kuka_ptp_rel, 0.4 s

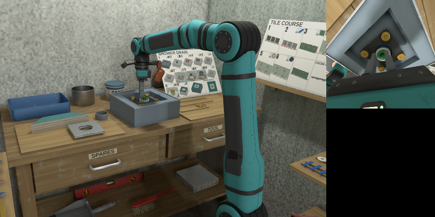R joints -4 6 97 0 76 118, 719 46 115, 0 0 -100, 92 -40 1, 23. Camera -466 682 517, 79 -51 -34, -53 -85 3

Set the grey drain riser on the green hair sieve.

PTP_REL {A1 -6.10, A2 1.63, A3 -2.20, A4 -0.09, A5 0.53, A6 -26.74}
GRIP(75.4)
